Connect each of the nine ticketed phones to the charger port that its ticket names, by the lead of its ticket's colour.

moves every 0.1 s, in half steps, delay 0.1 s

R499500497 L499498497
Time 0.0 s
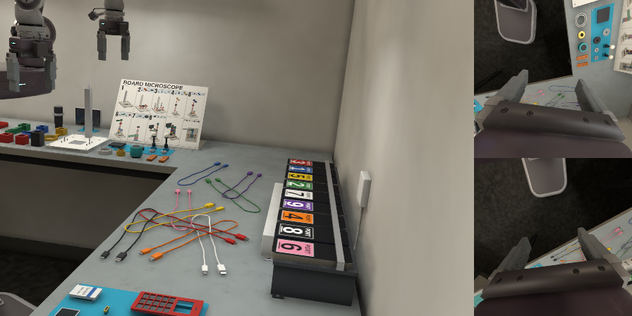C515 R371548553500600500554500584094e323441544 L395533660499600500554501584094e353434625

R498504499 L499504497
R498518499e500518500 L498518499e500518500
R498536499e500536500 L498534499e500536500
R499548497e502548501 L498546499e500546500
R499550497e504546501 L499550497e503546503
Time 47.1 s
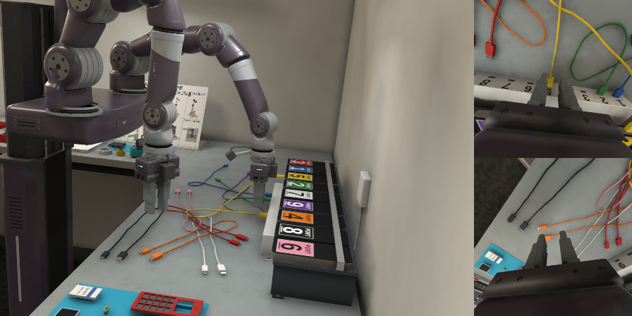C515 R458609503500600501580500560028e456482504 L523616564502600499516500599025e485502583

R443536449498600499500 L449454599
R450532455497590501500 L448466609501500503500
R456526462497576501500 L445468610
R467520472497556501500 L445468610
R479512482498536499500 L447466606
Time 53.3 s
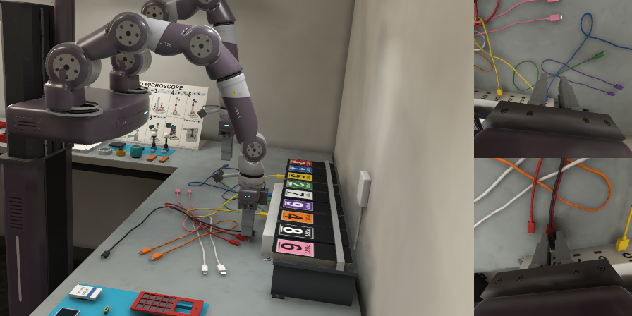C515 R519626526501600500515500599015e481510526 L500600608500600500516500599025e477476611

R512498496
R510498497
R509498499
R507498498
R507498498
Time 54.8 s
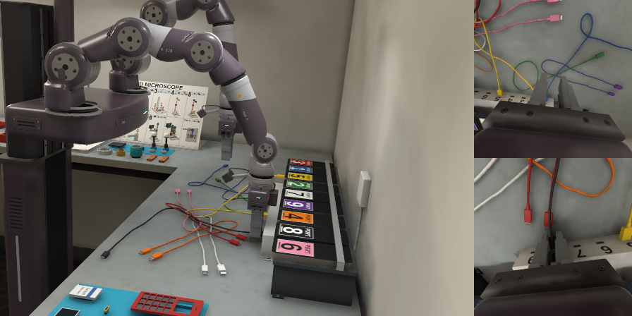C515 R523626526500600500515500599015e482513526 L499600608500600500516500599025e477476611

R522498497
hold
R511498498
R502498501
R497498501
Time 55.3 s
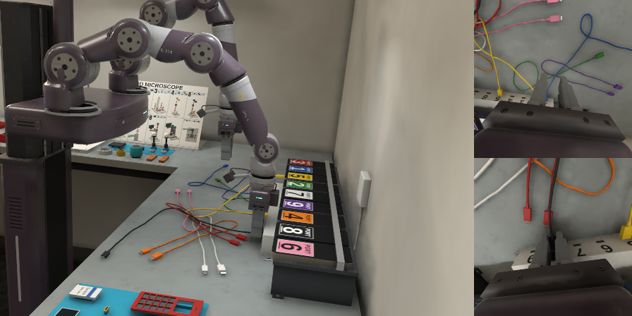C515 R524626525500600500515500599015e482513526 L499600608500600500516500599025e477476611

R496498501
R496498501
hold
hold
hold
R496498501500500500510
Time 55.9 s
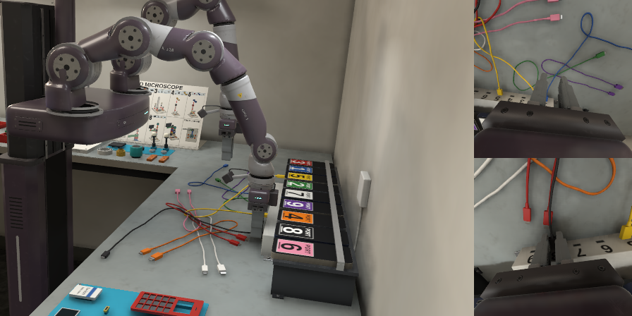C515 R524627525502600500515500599015e482512526 L500600608500600500516500599025e477476611

hold
hold
hold
R494488500 L500502487
R487470502 L501504466500502500500
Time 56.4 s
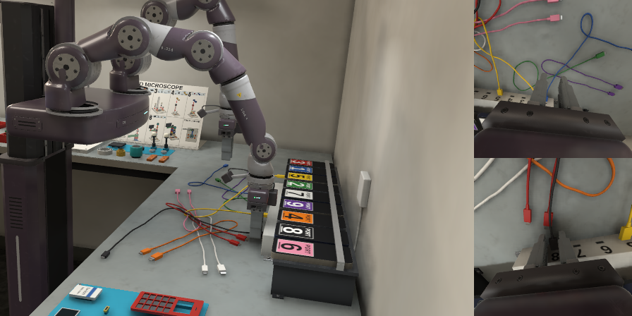C515 R523626526501600500515500599025e482512526 L500600608500600500516500599025e477476611

R470454494 L504508440500506500500
R449444483 L507514412500510500500
R427446467 L507518393498510499500
R411458453 L507518382498512499500
R400470445501500504500 L508518378498512499500
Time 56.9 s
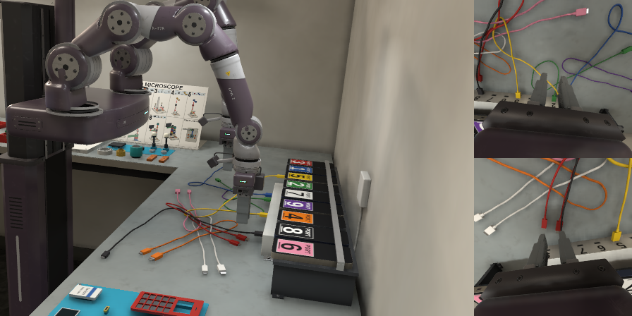C515 R509614520502600500515500599025e474495522 L502604585500600500523500597025e478482595

R399474442 L509518376498512499500
R401472443 L510520379498512499500
R399472442 L510520379498512499500
R399472442 L510518379497512501500
R401474443 L509518381497512501500
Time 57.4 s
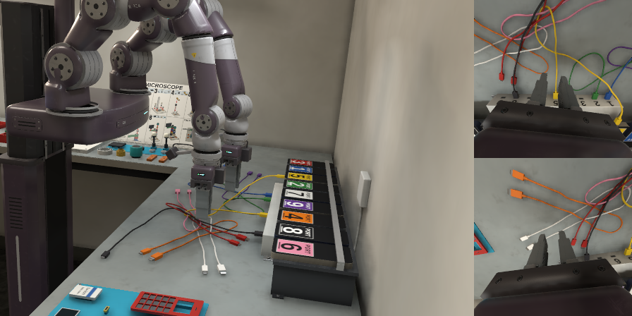C515 R484607504501600500515499599025e463483510 L506609554500600501533499594025e476493576

R401472443 L509520381498514499500
R402472446 L509520381496512499500
R409476450 L508518389496512499500
R422480456 L507516405498510499500
R440484467 L505516430498508499500
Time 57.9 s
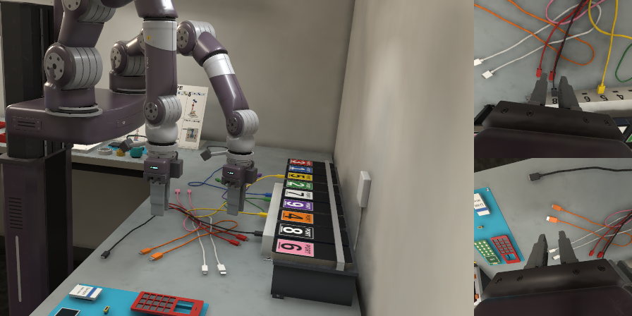C515 R461601490501600500515500599025e449475498 L509615525500600501543499590025e473511562

R457488479 L504518457
R474492489 L503514480
L502508494
hold
R497498501 L499498502
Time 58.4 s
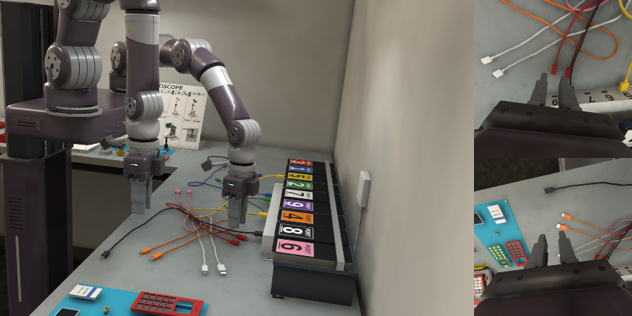C515 R456599487500600500515500599025e445474496 L510618519500600500544500590025e472518560

hold
hold
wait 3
L499498504
hold
hold
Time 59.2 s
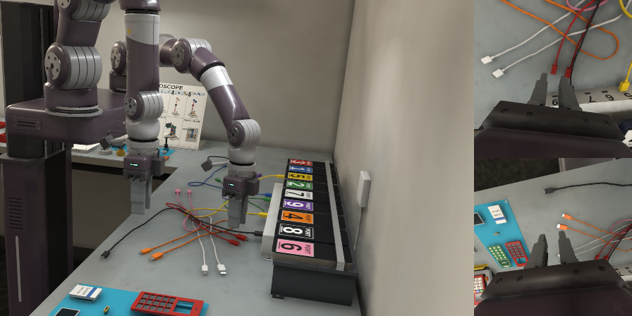C515 R456599487500600500515500599025e445474496 L510618519500600500544500590025e472518560

hold
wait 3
L494520506500504500500
L489544509500508500500
L489560509500508500500
L494558504
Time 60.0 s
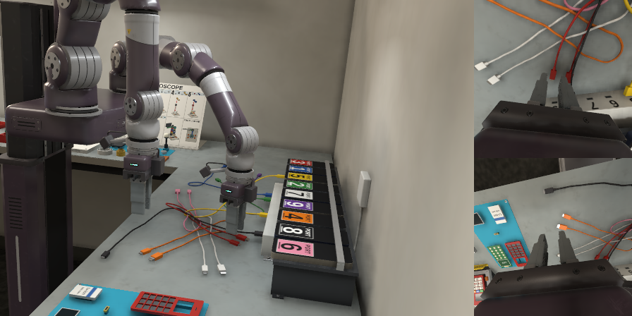C515 R456599487500600500515500599025e445474496 L508624520500600500548500588025e472521560

L497542503
L497522503498500499500
L497506501
hold
hold
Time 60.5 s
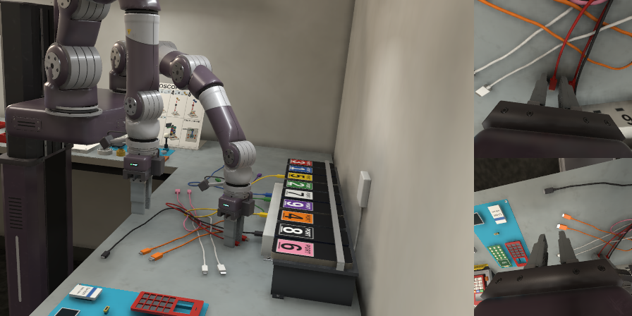C515 R455599487500600500515500599025e445474496 L508632520500600500549500587025e472529559

hold
L497502503500500500475
hold
L497502501
hold
L497490501
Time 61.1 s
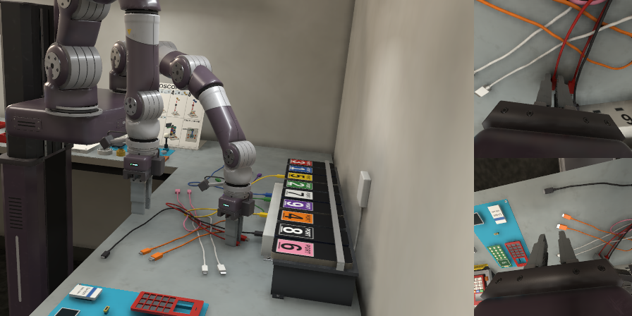C515 R455599487500600500515500599025e445474496 L508632520500600500549500587012e472529559

L497468501498496499500
L497434501500490500500
L499404502500486500500
L502392513500484500500
L507396536500482500500
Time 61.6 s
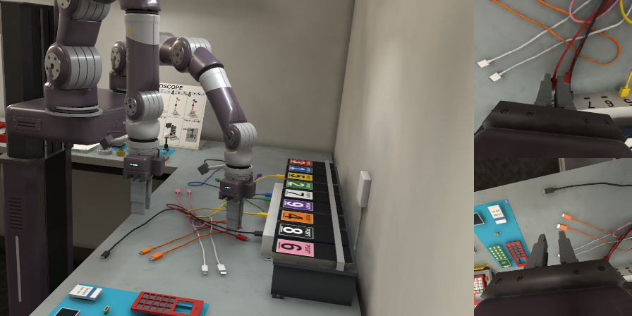C515 R455599487500600500515500599025e445474496 L508615521501600499541500591012e472512561

L515424567502486501500
L526462598502490501500
L531490619502492501500
L533496625500494500500
L531498627501494498500
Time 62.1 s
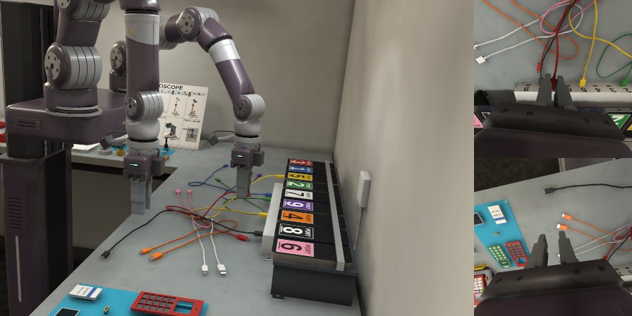C515 R456599487500600500515500599025e445474496 L514605545501600499532501595012e476496574

L531498625501494498500
L531498625503494499500
L533498625503494499500
L533498625501494498500
L533498625501494498500
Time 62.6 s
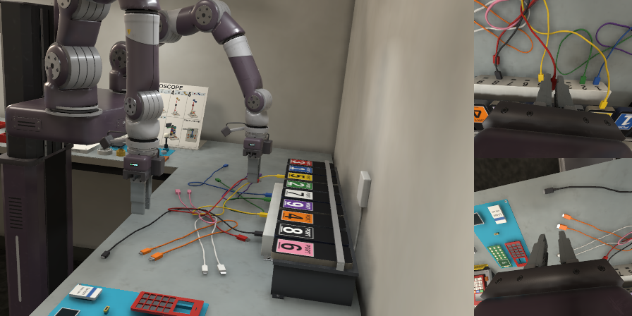C515 R456599487500600500515500599025e444474496 L522605576502600498527501596012e483491592

L531498627501494496500
L533498627501494496500
L531498625501494498500
L533498625503494499500
L533498625503494497500
